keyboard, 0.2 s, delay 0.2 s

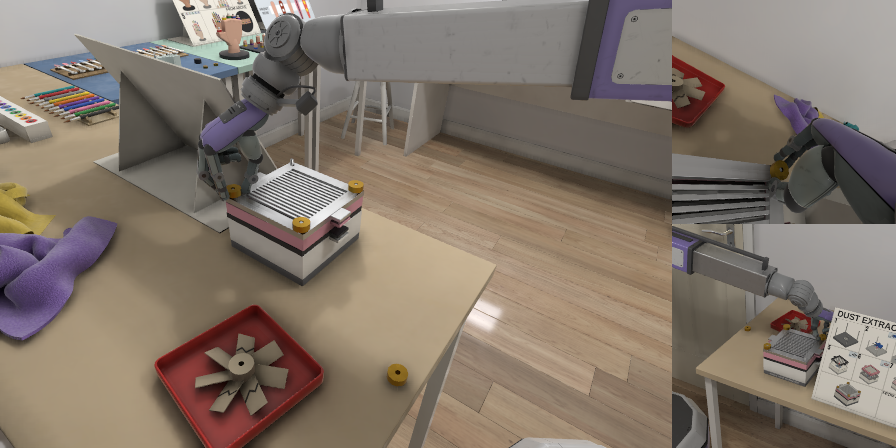R -147 339 561, 0 100 0, -90 0 -43, 21, tips 15 28 122, 24 63 123, 6 64 123, -9 31 78, -19 32 71. Base. Camera 1216, 3 58 81, 100 -5 0

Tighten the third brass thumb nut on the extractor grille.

> x17 thumb 0 3 0 middle -1 -2 -1 little 1 -1 -1
